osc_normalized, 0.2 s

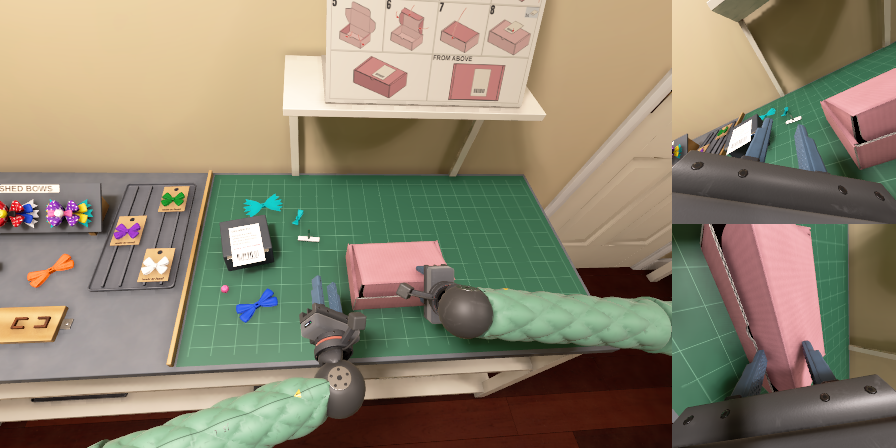R 594 -43 102, 65 1 -76, 76 3 65, 50. L 564 186 150, 98 8 -19, -6 -77 -64, 32. Base. Camera 249 224 796, 59 -9 -80, -5 -100 7

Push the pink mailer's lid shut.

[-0.048, 0.000, -0.008, -0.013, 0.362, 0.000, -0.09, 0.100, 0.157, 0.016, 0.527, 0.117, -0.041, 0.42, 0.000, 0.000, 0.000]
